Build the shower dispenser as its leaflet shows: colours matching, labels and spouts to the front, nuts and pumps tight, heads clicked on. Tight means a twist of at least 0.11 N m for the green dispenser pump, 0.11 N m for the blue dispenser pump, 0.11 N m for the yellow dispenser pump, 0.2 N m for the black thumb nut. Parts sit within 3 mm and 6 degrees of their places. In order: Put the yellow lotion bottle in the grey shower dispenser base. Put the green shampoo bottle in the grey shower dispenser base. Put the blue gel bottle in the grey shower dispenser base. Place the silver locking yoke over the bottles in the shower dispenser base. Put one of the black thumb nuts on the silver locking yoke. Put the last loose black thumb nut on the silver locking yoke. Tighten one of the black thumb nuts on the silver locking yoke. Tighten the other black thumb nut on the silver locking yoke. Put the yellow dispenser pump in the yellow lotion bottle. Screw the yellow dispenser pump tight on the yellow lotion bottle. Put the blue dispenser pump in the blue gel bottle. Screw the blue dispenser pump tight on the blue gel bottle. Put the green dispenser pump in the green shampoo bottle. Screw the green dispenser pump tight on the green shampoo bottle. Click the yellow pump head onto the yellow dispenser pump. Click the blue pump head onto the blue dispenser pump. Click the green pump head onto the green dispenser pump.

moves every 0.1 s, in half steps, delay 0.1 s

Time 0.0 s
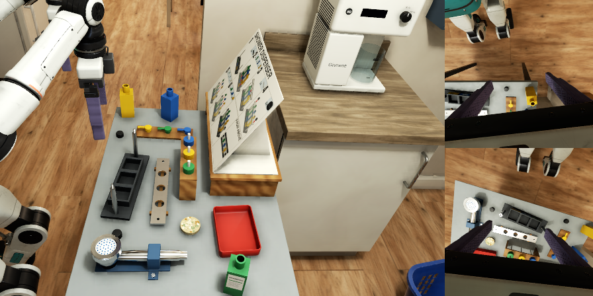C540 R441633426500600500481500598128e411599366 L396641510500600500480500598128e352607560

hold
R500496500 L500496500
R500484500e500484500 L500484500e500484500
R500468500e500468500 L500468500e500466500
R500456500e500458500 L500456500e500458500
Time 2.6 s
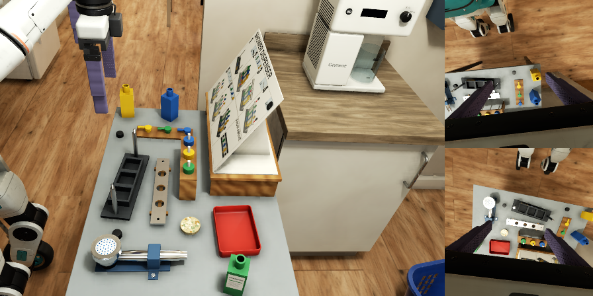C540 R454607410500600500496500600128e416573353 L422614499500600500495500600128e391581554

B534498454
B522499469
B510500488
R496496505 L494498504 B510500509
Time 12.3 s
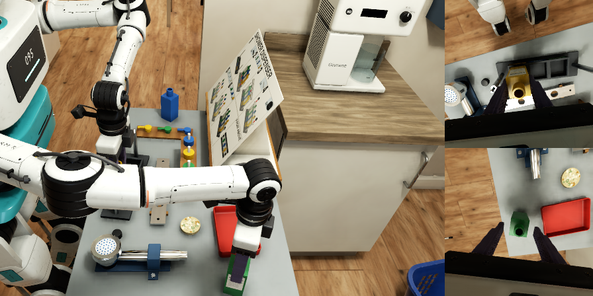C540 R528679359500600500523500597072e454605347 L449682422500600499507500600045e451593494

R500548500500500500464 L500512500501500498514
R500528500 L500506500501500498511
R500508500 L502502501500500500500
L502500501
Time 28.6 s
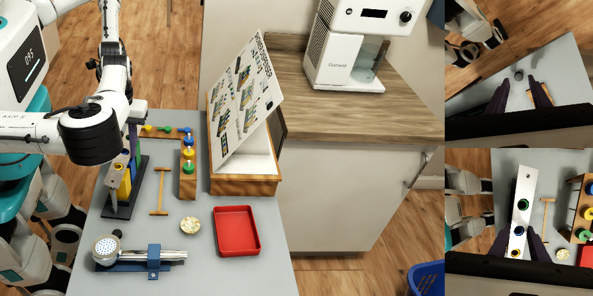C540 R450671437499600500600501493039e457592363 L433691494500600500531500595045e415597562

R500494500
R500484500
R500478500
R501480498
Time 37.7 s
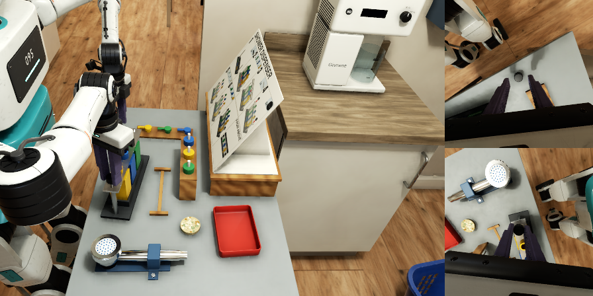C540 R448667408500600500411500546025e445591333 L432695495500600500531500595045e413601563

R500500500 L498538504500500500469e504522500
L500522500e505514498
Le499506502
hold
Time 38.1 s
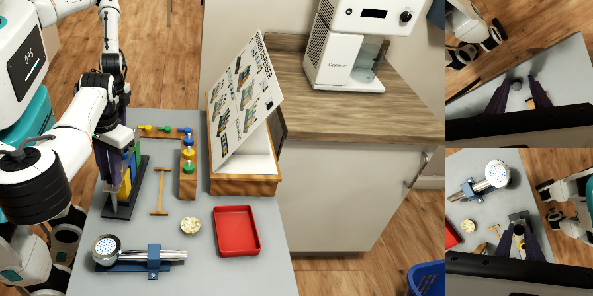C540 R448667408500600500411500546025e446591333 L432702496500600500531500595028e414604563

hold
hold
L501494498500498500500
L502468496500490500500
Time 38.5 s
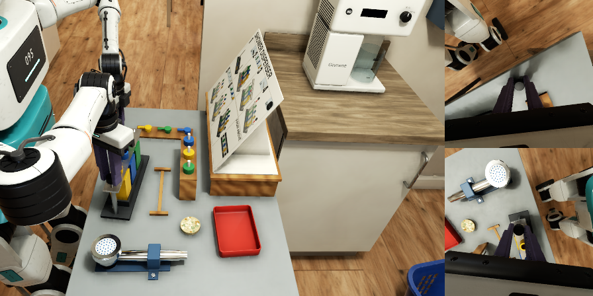C540 R448667408500600500411500546025e446591333 L432701496500600500530500595024e414604563

L505440493500476500500
L511420483500452500500
L519412471500432500500e518458484
L525420461502416501500e534454475
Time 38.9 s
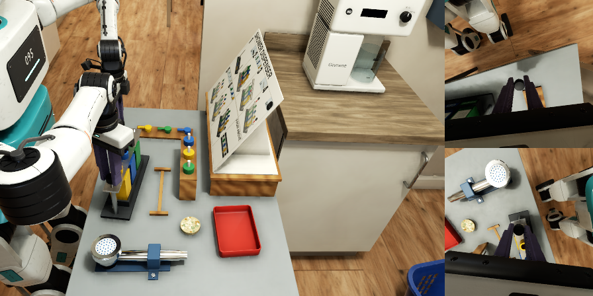C540 R448667408500600500411500546025e446591333 L434685492501600500496500600024e414597562

L527432455499406502500e541462463
L531444452499402502500e542464461
L532450450500402500500e542462457
L537450442500402500500
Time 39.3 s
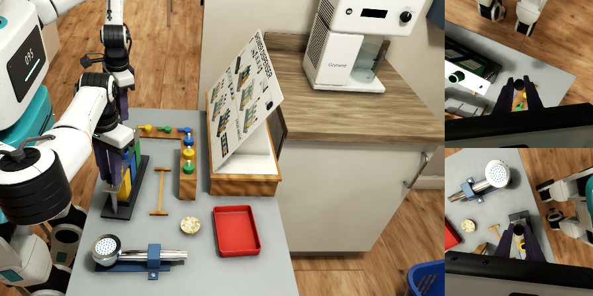C540 R448667408500600500411500546025e446591333 L441671482500600500430500571024e424588553

L542450435498406499500
L543462433498424499500
L539480438498446499500
L526506459498466499500
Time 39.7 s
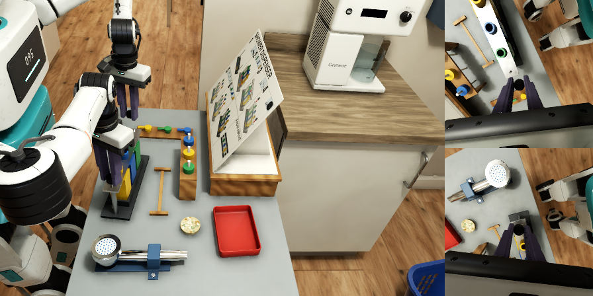C540 R448667408500600500411500546025e446591333 L450663468500600500402500521024e434582540

L512526481498482499500
L504522495
L500508500501498498500
L500500500
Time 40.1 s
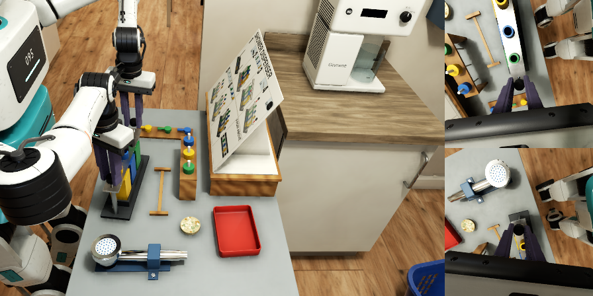C540 R448667408500600500411500546025e446591333 L452667465500600500401500512024e436584537

hold
hold
R500506500 L502504501
R500510500 L502510501
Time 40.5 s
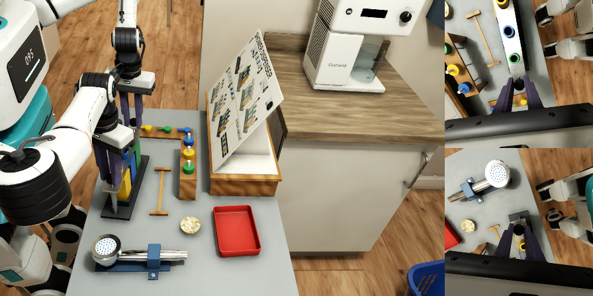C540 R448667408500600500411500546025e446591333 L452667465501600500401501512024e436584537

R500512500 L500512500
R500510500 L500512500e501496498
R500510500 L500512500e502496496
R500510500 L500510500e502504501
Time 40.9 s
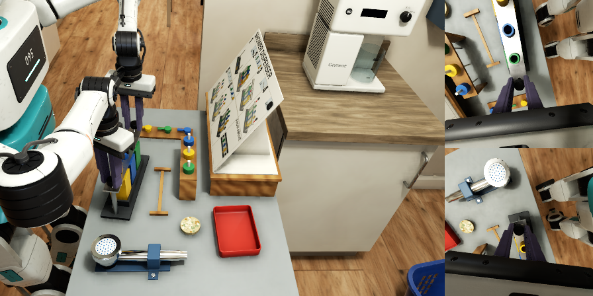C540 R448670408500600500411500546025e446592333 L452670465500600500401500512024e437584536

R500510500 L500510500
R500510500 L499512502
hold
hold
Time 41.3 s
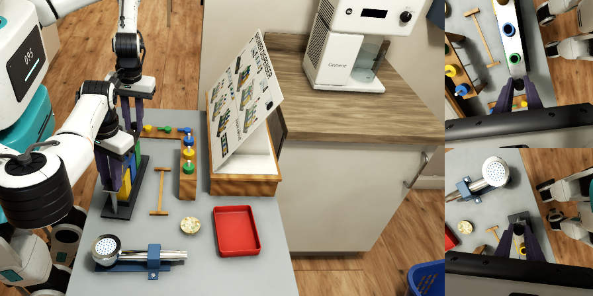C540 R448672408500600500411500546025e446593334 L452670466501600500401501512024e437584537

L498510499
L498510499499500502500
R503500499
L498508499
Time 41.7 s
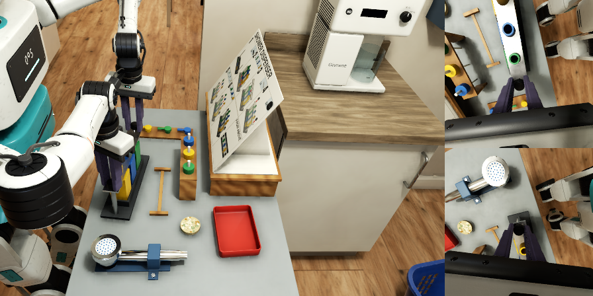C540 R448672408500600500411500546025e446593334 L452670465501600500401501512023e437585537

L498500499
L498490499
L500482500
L500480500
L500486500
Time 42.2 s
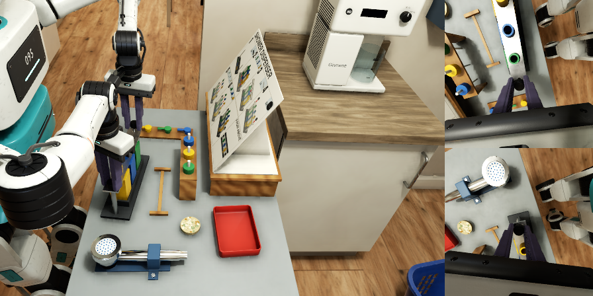C540 R448672408500600500411500546025e446594334 L452668465500600500401500512023e436583537

hold
hold
hold
L500508500
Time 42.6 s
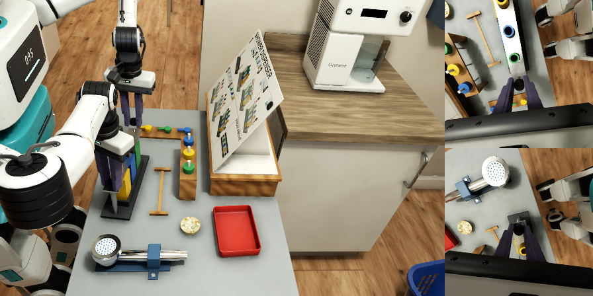C540 R448672408500600500411500546025e446593334 L452666465500600500401500512023e436583537

L501514498
L501514498
L501510498
L500510500
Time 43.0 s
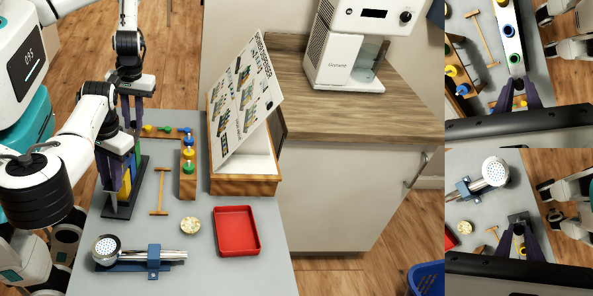C540 R448672408500600500411500546025e446593334 L452669465500600500401500512023e437584537

L500510500
L500510500
L500510500
L500512500
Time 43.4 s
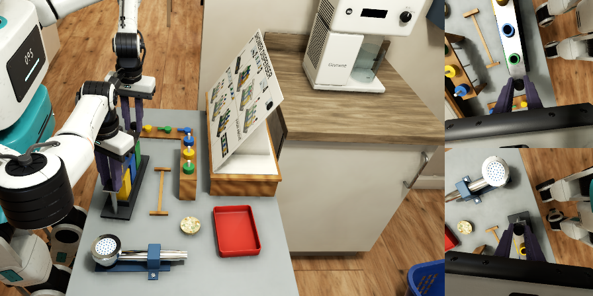C540 R448672408500600500411500546025e446593334 L452670465501600500401501512023e437585537

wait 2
L500502500
L500492500
L501484498
L501480498
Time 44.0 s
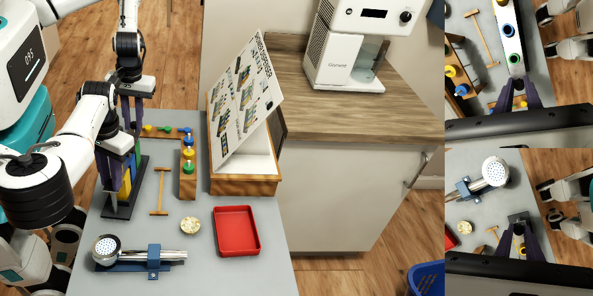C540 R448672408500600500411500546025e446594334 L452669465500600500401500512023e437584537

L500486500
hold
hold
hold
L500506494490500502500
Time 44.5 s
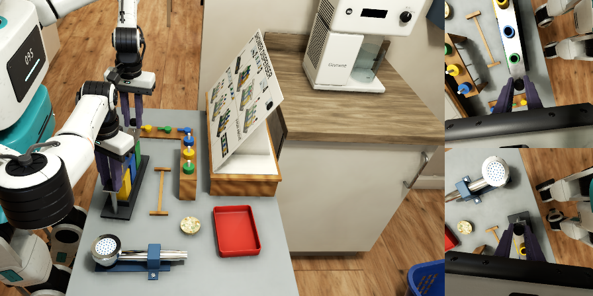C540 R448672408500600500411500546025e446593334 L452667465500600500401500512023e436584537

L499512491481500505500
L500508494484500502500
L501502498
hold
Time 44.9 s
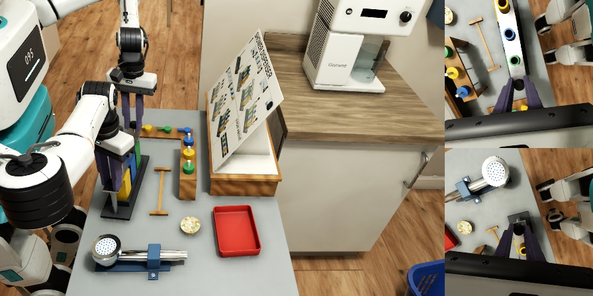C540 R448672408500600500411500546025e446594334 L452668464499599490401500512023e434587542

hold
L501506498502502501500
L499510497
L498512499502500501500
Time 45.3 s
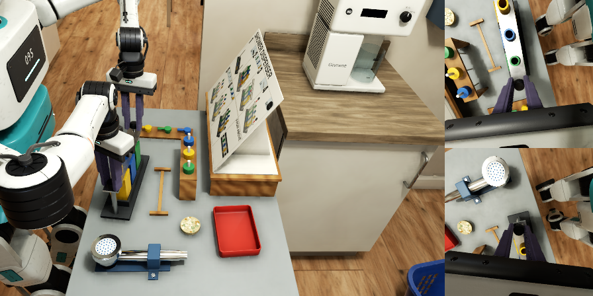C540 R448672408500600500411500546025e446593334 L452669464498600491401500513023e435588541

L500512500e502496494
L500512500
L501512498
L500510500
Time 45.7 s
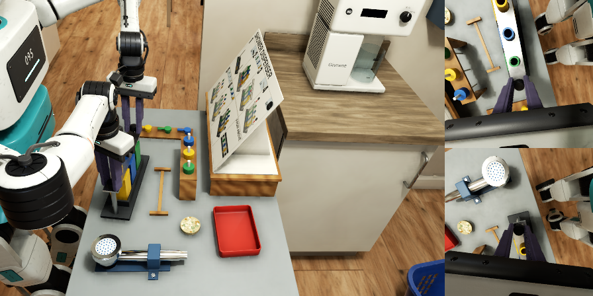C540 R448672408500600500411500546025e446594334 L452671464498600491401499513023e435587540

L500514500
hold
hold
L500504500
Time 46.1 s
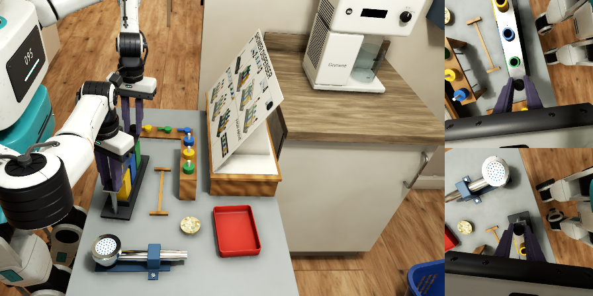C540 R448672408500600500411500546025e446594334 L452672464499600491401500513023e435587540

L500494500
L500484500
L500478500
L500486500
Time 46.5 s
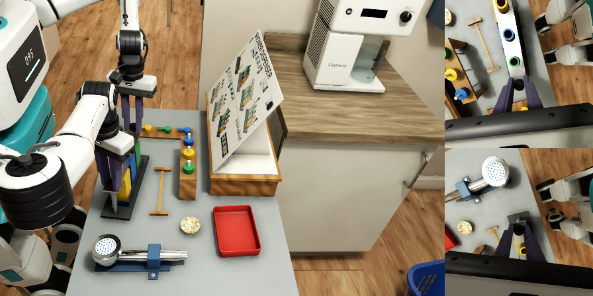C540 R448672408500600500411500546025e446594334 L452669464498600491401499513023e434586541

hold
hold
L502504501496500500500
L503510503491498501500
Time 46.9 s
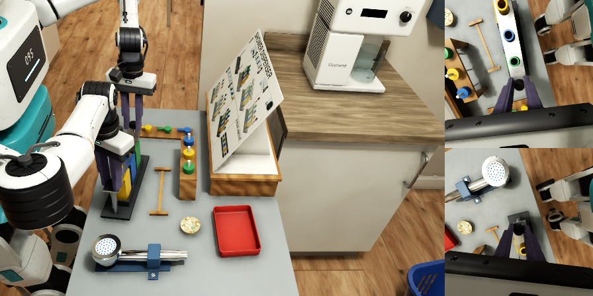C540 R448672408500600500411500546025e446594334 L452669464498599489401500513023e434587542

L503512503491498501500
L502512501
L501510498
L499514497
